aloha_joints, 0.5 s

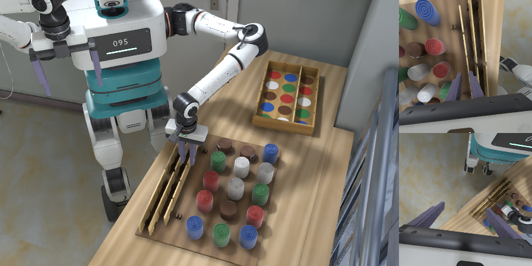R joints 149 34 -110 95 -41 102 -122, 361 -161 1247, 0 0 -100, 1 100 0, 128. L joints 102 33 -114 105 -83 72 34, 434 135 897, -1 0 -100, -57 -82 0, 22. Torso joints 377. Base. Camera 1249 -84 1935, -65 21 -73, 31 95 0
[1.782, 0.568, -1.984, 1.825, -1.454, 1.249, 0.587, 0.17, 2.606, 0.590, -1.925, 1.658, -0.723, 1.780, -2.124, 1.00, 0.377, 0.000, 0.000, 0.000]

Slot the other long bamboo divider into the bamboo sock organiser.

[1.743, 0.505, -2.000, 1.785, -1.493, 1.203, 0.614, 0.17, 2.606, 0.590, -1.925, 1.656, -0.722, 1.781, -2.125, 1.00, 0.377, 0.000, 0.000, 0.000]
